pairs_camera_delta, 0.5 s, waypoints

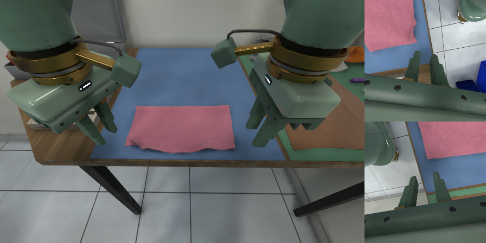R 133 18 271, 0 67 74, 0 -74 67, 29. L -140 19 272, 0 66 75, -44 68 -60, 20. Base. Head 0 49. Camera 294, 0 -66 -75

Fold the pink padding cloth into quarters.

R: position x=+0 y=+0 z=+0 | L: position x=+28 y=-8 z=+25 rotation rx=+0.3 ry=+0.9 rz=+1.2 grip=-11 | base forward=+0 left=+0 turn_left=+0.0 | head pan=+0.0 tilt=-0.1
